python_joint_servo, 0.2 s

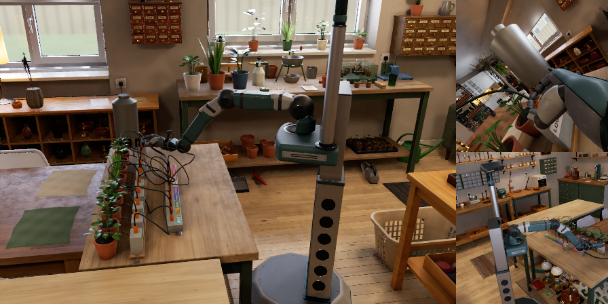R joints 5 83 62 -53 86, 869 -42 123, 85 52 -6, 53 -85 3, 0, tips 18 36 106, 19 51 108, 6 45 63. Torso joints 716. Base. Camera -10 1789 909, 20 -90 -39, -98 -22 1
arm.servo_j([0.095, 1.441, 1.084, -0.921, 1.505])
arm.gripper.move(0.000)
arm.move_thumb(0.018, 0.036, 0.106)
arm.move_index(0.019, 0.051, 0.108)
arm.move_middle(0.006, 0.045, 0.063)
torso.move(0.716)
base.move(0.000, 0.000, 0.000)

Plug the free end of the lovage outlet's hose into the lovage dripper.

arm.servo_j([0.096, 1.478, 1.050, -0.913, 1.507])
arm.move_thumb(0.019, 0.049, 0.099)
arm.move_index(0.022, 0.040, 0.100)
arm.move_middle(0.006, 0.045, 0.062)
